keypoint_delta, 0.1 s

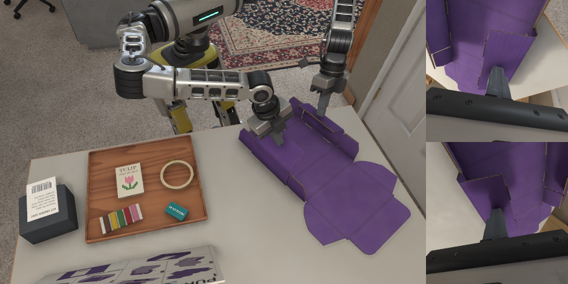R 174 705 530, 36 93 -4, 81 -28 52, 0. L 316 705 636, -6 93 -36, 73 28 62, 0. Base. Camera 822, -1 80 60, 100 2 0

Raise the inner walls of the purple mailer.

R498467499487502488488504488 L501466501515503511515505510 B500500500
